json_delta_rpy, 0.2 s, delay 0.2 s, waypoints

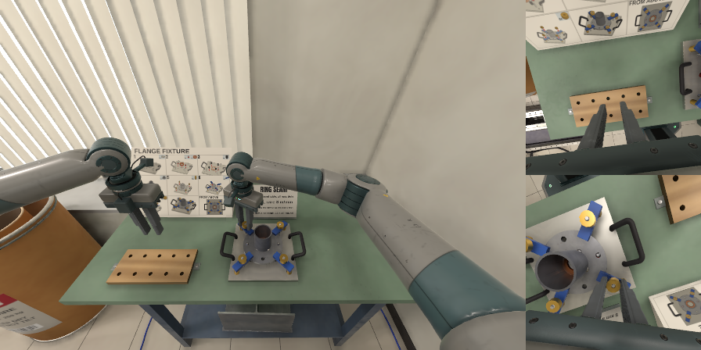R 572 68 212, 0 0 -100, 48 88 0, 27. L 485 343 296, 0 0 -100, 0 -100 0, 29. Base. Head 0 35. Camera 144 3 750, 81 0 -58, 0 -100 0

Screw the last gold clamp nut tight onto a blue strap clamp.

{"right": {"position": {"x": 0.1, "y": 0.0, "z": 0.9}, "rotation": {"roll": -0.1, "pitch": 0.0, "yaw": -54.3}, "grip": 0.12}, "base": {"forward": 0.1, "left": -0.2, "turn_left": 0.0}}
